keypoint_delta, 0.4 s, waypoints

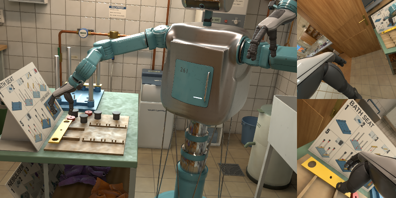R -340 498 1186, 2 100 2, -100 2 9, 53, tips 15 13 124, 21 81 126, 4 81 125. L 360 136 884, 0 100 0, 81 1 58, 96, tips 15 12 123, 21 -106 124, 4 -106 125. Base. Camera 610, 2 33 94, 100 -8 0

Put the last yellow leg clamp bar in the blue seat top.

R493544492499502505490499494t500500500i500500500 L500500500
